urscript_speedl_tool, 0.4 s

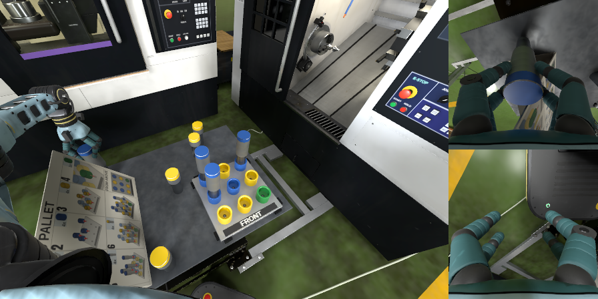R 237 999 -116, 0 100 0, -96 0 30, 63, tips 19 -40 131, 19 40 131, -19 40 131, -19 -40 131. L -508 522 437, 3 99 -14, 98 0 22, 30, tips 19 23 130, 19 -24 130, -19 -23 130, -19 23 130. Base. Head 17 49. Camera 1508, 0 75 66, 100 0 0

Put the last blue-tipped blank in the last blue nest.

speedl(in_tool([0.000, 0.000, 0.000, 0.00, 0.00, 0.00]), a=5) # right
rq_move(111) # right
set_thumb([0.000, 0.000, 0.000]) # right
set_index([0.000, 0.000, 0.000]) # right
set_middle([0.000, 0.000, 0.000]) # right
set_ring([0.000, 0.000, 0.000]) # right
speedl(in_tool([-0.031, 0.001, -0.192, 0.00, 0.00, 0.00]), a=5) # left
rq_move(221) # left
set_thumb([-0.001, -0.018, -0.012]) # left
set_index([0.000, 0.027, -0.020]) # left
set_middle([0.000, 0.025, -0.020]) # left
set_ring([0.000, -0.027, -0.022]) # left
set_base([0.000, 0.000, 0.000])
set_head([0.00, 0.00])
